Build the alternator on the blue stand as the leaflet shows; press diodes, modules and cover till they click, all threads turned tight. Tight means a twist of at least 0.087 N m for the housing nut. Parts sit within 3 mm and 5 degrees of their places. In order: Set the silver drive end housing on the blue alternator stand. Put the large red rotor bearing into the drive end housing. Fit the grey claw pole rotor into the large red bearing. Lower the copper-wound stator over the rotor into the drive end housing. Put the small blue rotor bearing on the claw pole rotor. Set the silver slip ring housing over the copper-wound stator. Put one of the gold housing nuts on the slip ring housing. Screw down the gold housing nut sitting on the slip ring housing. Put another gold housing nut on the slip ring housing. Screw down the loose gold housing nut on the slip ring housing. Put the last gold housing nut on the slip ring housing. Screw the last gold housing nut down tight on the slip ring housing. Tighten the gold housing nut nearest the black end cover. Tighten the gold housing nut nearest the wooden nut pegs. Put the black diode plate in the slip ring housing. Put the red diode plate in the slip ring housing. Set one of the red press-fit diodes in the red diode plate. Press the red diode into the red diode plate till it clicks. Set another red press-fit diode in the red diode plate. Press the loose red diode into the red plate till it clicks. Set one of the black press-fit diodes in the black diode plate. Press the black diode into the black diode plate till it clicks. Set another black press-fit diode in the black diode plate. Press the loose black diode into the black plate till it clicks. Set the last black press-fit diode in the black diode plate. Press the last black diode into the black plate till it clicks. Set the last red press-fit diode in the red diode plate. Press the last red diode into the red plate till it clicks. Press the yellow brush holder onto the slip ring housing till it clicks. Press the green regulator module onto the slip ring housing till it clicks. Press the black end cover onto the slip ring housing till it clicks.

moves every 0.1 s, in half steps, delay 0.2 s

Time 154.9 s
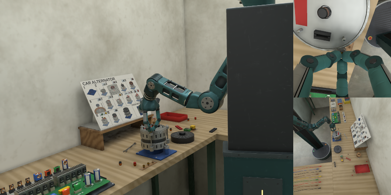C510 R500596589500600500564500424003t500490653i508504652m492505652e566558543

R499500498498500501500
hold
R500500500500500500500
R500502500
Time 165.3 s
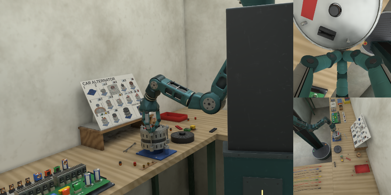C510 R500597589500600500566500425004t500490653i509505653m491505653e566558543

R504512499499614498500t500500499
R504512501499618498500
R504510499499618496500
R504506499499602496500i497498499
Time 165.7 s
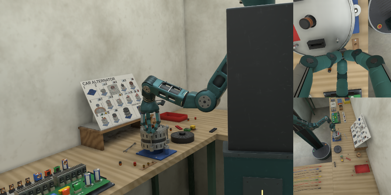C510 R500598589499600500497500400005t500491651i511506653m490506653e558554543

R502496499499522498500t500499501m502499499
R502486499499436498500
R502486499500394500500t500499501i497498498
R504492501500384500500i499499499
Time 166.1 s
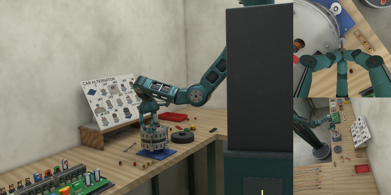C510 R500597588500600499479499402004t500489652i509505653m491505652e555552544

R504500501500384500500t500501500i501500500m500500501
R501504502501392502500t500501500
R499512502501432502500
R500520500500484500500
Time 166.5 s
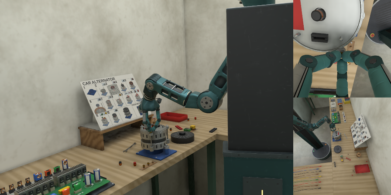C510 R500596588500600500559499420003t500490653i508505652m491505653e565558543

R501518498499544498500m500500499
R504514499499592498500
R504512499499614498500
R504512501499620498500
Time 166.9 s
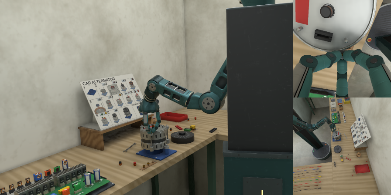C510 R500598588500600500540500408005t500490652i510506653m490506653e563557543

R504510499499620498500
R504506499501604498500i498499499
R502496499501524496500t500498501m502499499
R502486499499436496500i497498499
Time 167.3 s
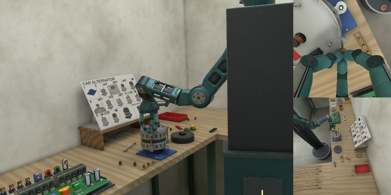C510 R500598589499600500459500409005t500491652i510506653m490506653e553549545

R502488499500394500500m502499499
R504494499500386500500i499500500
R504498499500384500500m500500501
R502502501501392502500t500501500
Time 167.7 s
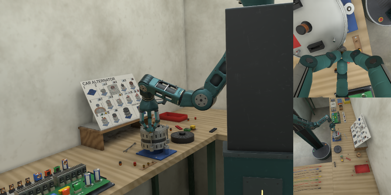C510 R500596588501600499522499402003t500489653i508504652m492505652e561555543

R501514502501432502500
R501522502500484500500
R502518499499544498500
R502512499499592498500i501500500m501500499
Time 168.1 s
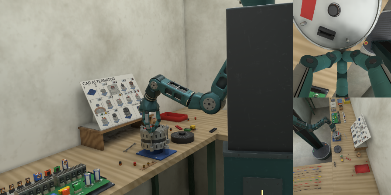C510 R500597589500600500566500425004t500490653i508505652m491505653e566558543

R502512499499614498500
R504512499499620498500
R504510499499620498500t500499500m502499499
R504506499499604496500i498499500
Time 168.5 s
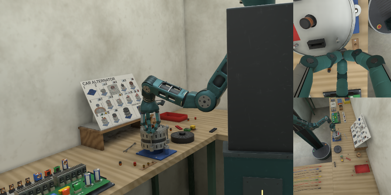C510 R500598589499600500497500400005t500491652i510506653m490506653e558554543

R504496499501524496500t500498501
R502486499501436498500i498499500
R502486499500394500500i498499499m502499499
R504492499500386500500
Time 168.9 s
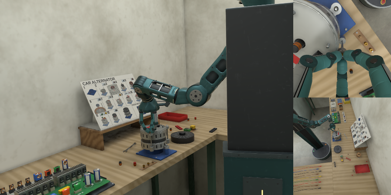C510 R500597589500600500479500402004t500490653i509505653m491505652e555552544

R504500501500384500500m499500500
R502502501500390500500t500501500
R501502502501432502500i501500500
R499500502501476502500
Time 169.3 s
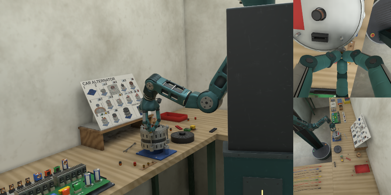C510 R500596588501600500560499420003t500489653i508505652m492505652e565558543

R500500500
hold
hold
hold
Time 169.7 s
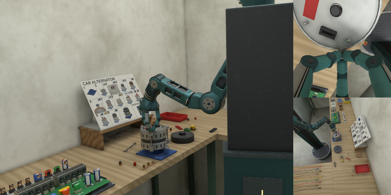C510 R500596589500600500568500427004t500490653i509505652m491505652e566558544

R502512499
R500522500500508500500
R500518500499548498500
R501512498499592498500
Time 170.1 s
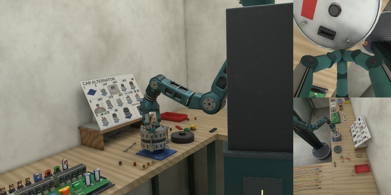C510 R500598589500600500566500425004t500490653i509505652m491505652e567558543

R504512499499614498500
R504512499499618498500m501499500
R504510499499618496500t500499500
R504506499499602496500t500498501i498499500
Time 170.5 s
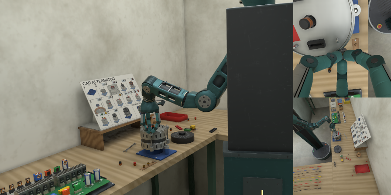C510 R500598589499600500497500400005t500491652i510506653m490506652e558554543

R502496499499522498500i497499500m502499500
R502486499499436498500
R502486499500392500500t500498500
R504494499500384500500t500499500
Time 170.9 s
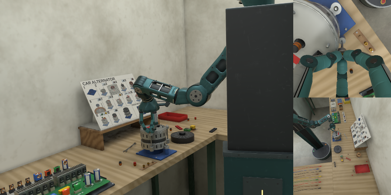C510 R500597589500600499479499402004t500490653i509505653m491505653e555551544

R504500501500384500500t500501500i501500500m499500500
R501502502501392502500t500501500
R499512502501432502500
R501522502500484500500
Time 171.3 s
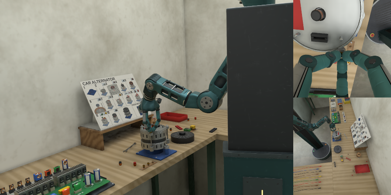C510 R500596588501600499560499420003t500490653i508505653m492505653e565558543

R502518499500544500500
R503512497500592500500
R502512499499614498500m502499499
R502512499499620496500
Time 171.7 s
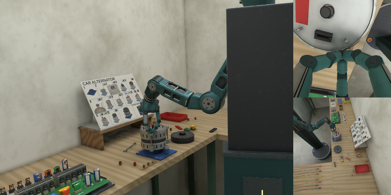C510 R500598588499600500540500408005t500490652i509505653m490506653e564557543

R502510499499620496500m502499499
R502506499501604498500
R502496499501524498500
R502486499499436498500m502499499
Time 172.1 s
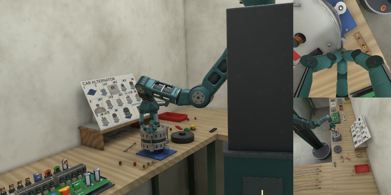C510 R500598589499600500459500409004t500491652i509505653m490506653e552549545

R502486499500394500500t500499501i498499499m502499499
R504492501500384500500i499500500m501500500
R504500501500384500500
R502504501500392500500t500501500m499500501
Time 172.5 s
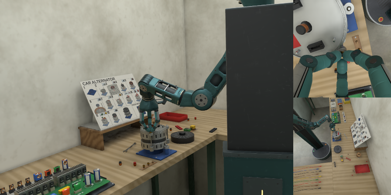C510 R500596588501600499522499403003t500489653i508505653m492505652e561555543

R501512502501432502500t500501499m499500500
R498520501501484502500
R501518498500544500500
R503512497499592498500
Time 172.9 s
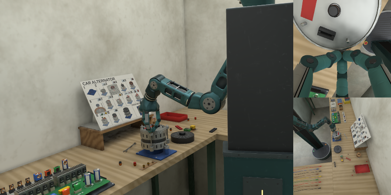C510 R500598589500600500566500425004t500490652i509505653m491505652e566558543

R502512499499614498500
R500512500499620498500i500500499
R502510499499620498500t500499501
R502506499499604498500
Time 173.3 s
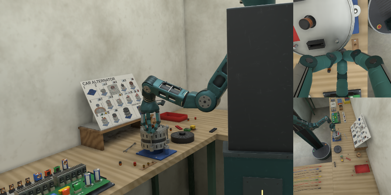C510 R500598589499600500497500400004t500491652i509505653m491505652e558554543

R502496499501524496500
R502486499499436496500t500498502m501499500
R502486499500394500500
R504492501500386500500i499500500
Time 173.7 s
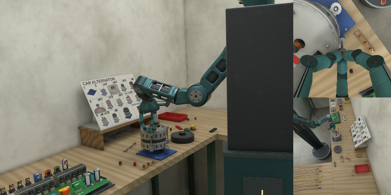C510 R500597588500600499479499402005t500490653i509505652m491505652e555551544

R504498501500384500500t500501499
R502502501501392502500
R501502502502432501500
hold
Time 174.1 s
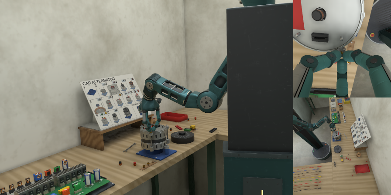C510 R500596588500600499559499419003t500490653i509505652m492505652e565558543

R500500500500496500500
hold
hold
R502512499
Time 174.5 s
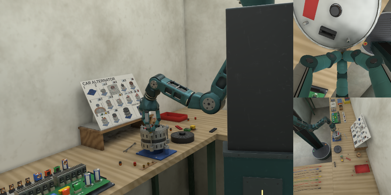C510 R500596589500600500568500427003t500490652i509505652m492505652e566558544

R500522500498508501500
R499518498498548501500
R502514499499592498500m499500500
R502512499499614498500
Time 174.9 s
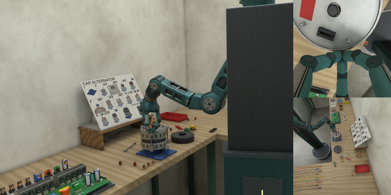C510 R500598589499600500556500417004t500490652i509505652m491505652e566558543

R502510499499618496500
R502510499499618496500t500499501i499500500
R502506499501602498500
R504494499501522498500t500498501
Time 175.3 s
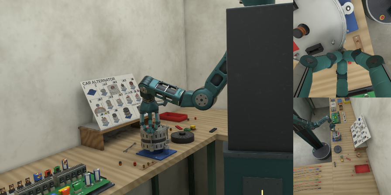C510 R500598589499600499475499403004t500491652i509505652m491505652e555551544

R502486499499436498500m501499500
R502488499499392498500t500498501
R504492499500384500500t500500501
R504498499500384500500t500501500
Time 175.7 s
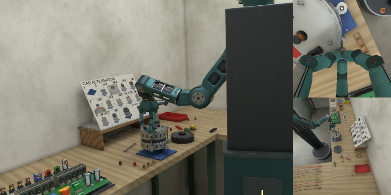C510 R500596589501600499501499400004t500489653i509505652m491505652e558554543

R501504502501392502500
R499514502501434502500
R501520502500484500500
R502518499499544498500
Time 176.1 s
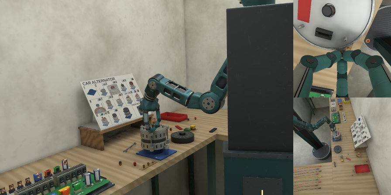C510 R500597589500600500566500425003t500490653i509505652m491505652e566558543

R502512499499592498500
R504512499499614498500
R504512499499620498500t500499500
R502510499499620498500
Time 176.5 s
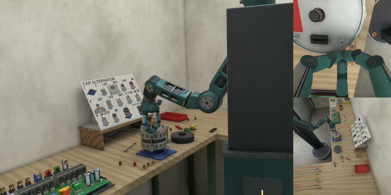C510 R500598588500600500519500402004t500491652i509505652m491505653e561555543

R504506499499604498500t500498501
R504494499501524498500
R502486499501436498500
R502486499499394498500t500499501
